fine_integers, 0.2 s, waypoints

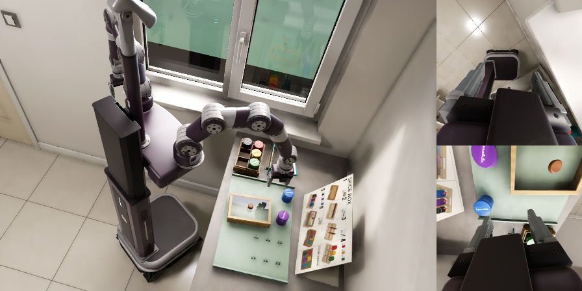R 377 -461 157, 0 1 -100, -80 59 1, 72. L 103 432 196, 0 -1 -100, 98 -20 0, 94. Base. Camera -528 -895 1544, 46 43 -77, 76 -65 9
37744,-46065,15740,-14130,28024,145,7216,10333,43198,19631,24258,19883,-43,9400,0,0,0

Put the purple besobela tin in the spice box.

35350,-51999,15571,-12560,28875,43,7216,10330,43218,19626,24266,19886,-33,9400,-8,-2,-2
